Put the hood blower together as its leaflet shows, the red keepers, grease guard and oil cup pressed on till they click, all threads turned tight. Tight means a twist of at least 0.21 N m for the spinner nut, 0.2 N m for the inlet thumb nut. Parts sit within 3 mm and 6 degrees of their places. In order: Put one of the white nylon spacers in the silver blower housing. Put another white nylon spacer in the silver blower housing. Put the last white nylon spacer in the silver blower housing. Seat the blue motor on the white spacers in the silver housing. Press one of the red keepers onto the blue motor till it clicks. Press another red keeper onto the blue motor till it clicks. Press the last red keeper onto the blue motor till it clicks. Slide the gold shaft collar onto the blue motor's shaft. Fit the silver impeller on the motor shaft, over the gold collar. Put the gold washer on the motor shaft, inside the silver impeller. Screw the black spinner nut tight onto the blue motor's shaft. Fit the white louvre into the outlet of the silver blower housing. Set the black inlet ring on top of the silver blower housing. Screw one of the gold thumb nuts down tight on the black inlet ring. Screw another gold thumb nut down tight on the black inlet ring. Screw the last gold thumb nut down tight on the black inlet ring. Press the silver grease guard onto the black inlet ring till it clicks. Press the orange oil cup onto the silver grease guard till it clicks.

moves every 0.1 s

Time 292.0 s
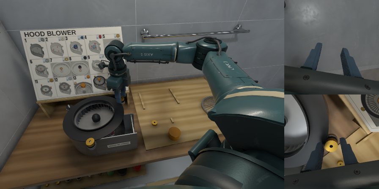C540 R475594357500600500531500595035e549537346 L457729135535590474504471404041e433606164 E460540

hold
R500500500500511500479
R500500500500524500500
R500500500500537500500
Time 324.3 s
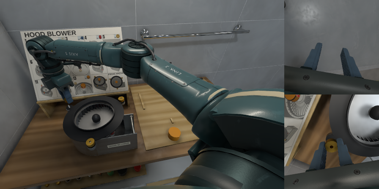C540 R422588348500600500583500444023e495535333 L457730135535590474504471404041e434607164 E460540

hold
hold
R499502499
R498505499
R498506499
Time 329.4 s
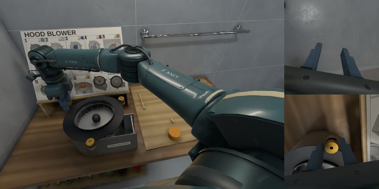C540 R420595347500600500475500597035e493538331 L457730135535590474504471404041e434606164 E460540

R500500499500454501500
R501499499500448500500
R501500499500446500500
R500500500501446501500
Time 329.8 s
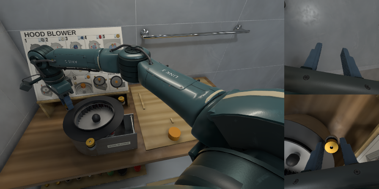C540 R420595347500600500419500559035e493538331 L457730135535590474504471404041e434606164 E460540

R500500500500446501500
R501500500500446501500
R501500500500446501500
R501499500501446501500
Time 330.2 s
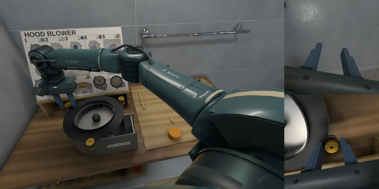C540 R420595347500600499404500472035e494538332 L457730135535590474504471404041e434606164 E460540

R500499500501447501500
R500500501500446501500
R500500501500446500500
R500500501501446501500
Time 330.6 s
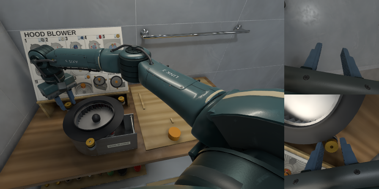C540 R420595347500600500455500411035e493538332 L457730135535590474504471404041e434606164 E460540

R500500500501446501500
R500500500500447501500
R500500500500447500500
R500500501500446500500
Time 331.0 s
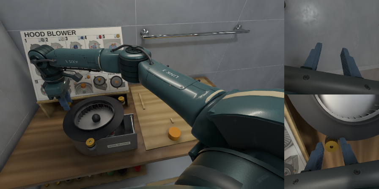C540 R420595347500600500533500406035e493538332 L457730135535590474504471404041e434606164 E460540

R500499501500446501500
R499499500500446501500
R500500500501446501500
R500500500501446501500
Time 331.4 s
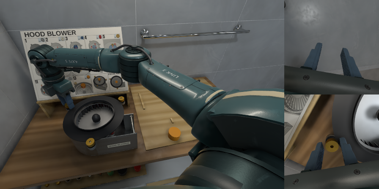C540 R420594347500600500587500451035e493538332 L457730135535590474504471404041e434606164 E460540

R500500500500446500500
R500500500500446500500
R499500499500447501500
R500500500500447501500
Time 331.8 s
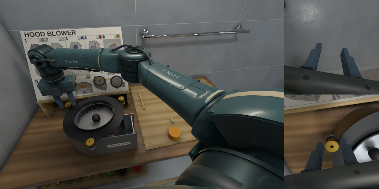C540 R420594347500600500596500529035e493539332 L457730135535590474504471404041e434606164 E460540

R500500500500446501500
R500500500500446500500
R500500500501450500500
R500499500501468501500
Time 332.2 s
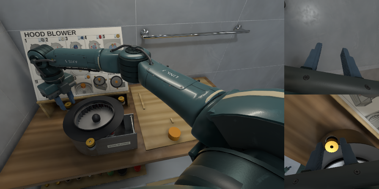C540 R420594347500600500546500589035e493539332 L457730135535590474504471404041e434606164 E460540

hold
R500500500
hold
hold
hold
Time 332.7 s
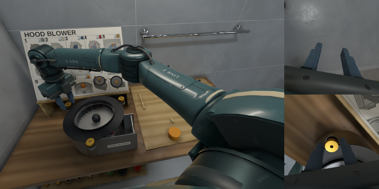C540 R420594347500600500537500593035e494538332 L457730135535590474504471404041e434606164 E460540

R500500500500511499479
R500500500499524499500
R500500500499537500500
R500500500500547500500
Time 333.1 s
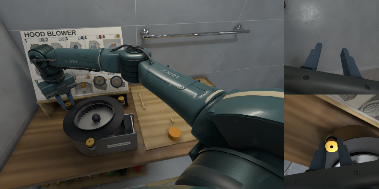C540 R420594347500600500572500569023e493539332 L457730135535590474504471404041e434606164 E460540

R500500500500552499500
R500500500499553499500
R500500500499553499500
R500500499500553499500
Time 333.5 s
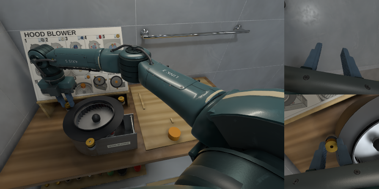C540 R420594347500600500600500497023e493539332 L457730135535590474504471404041e434606164 E460540

R500500499500553499500
R499500499499553499500
R499500499499553499500
R499500500499553499500
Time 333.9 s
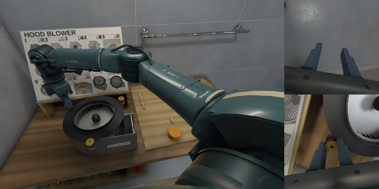C540 R420594347500600500567500426023e493539332 L457730135535590474504471404041e434606164 E460540

R499500500499553499500
R499500500499553499500
R499500500499552499500
R499500500499553499500
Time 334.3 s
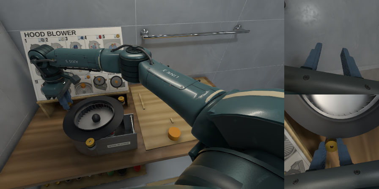C540 R420594347500600500494500400023e493539332 L457730135535590474504471404041e434606164 E460540

R499500500499553499500
R498500500499553499500
R499500501499553500500
R499500501500553500500
